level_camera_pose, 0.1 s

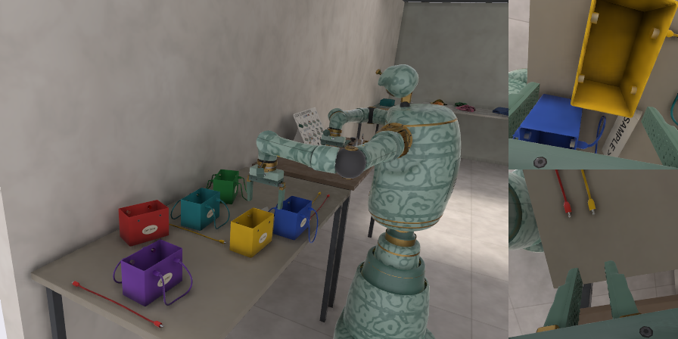R 408 527 1821, -7 99 -14, -90 0 44, 26. L 69 525 1244, 1 100 1, -87 0 50, 110. Base. Camera 688, 2 31 95, 100 -6 0
R602632705493599486410500544026 L517631561501600501413500550110 B500500500

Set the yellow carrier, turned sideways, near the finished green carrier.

L507631552500600500413500550110
